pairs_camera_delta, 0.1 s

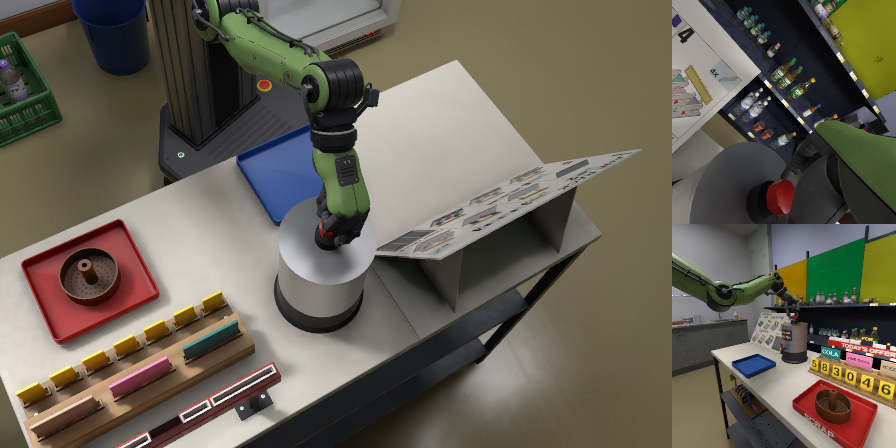R -7 1 1072, -32 56 76, 47 79 -39, 23, tips 14 21 124, 15 74 126, 7 44 66, -10 42 59. Base. Camera 2058, 9 -47 -88

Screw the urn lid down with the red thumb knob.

position x=-1 y=+0 z=+1 rotation rx=-8.7 ry=-22.3 rz=-13.5 grip=+1 thumb thumb_x=+0 thumb_y=-1 thumb_z=+0 index index_x=+0 index_y=+0 index_z=+0 middle middle_x=+0 middle_y=+0 middle_z=+6 ring ring_x=+0 ring_y=-1 ring_z=+6 | base forward=+0 left=+0 turn_left=+0.0
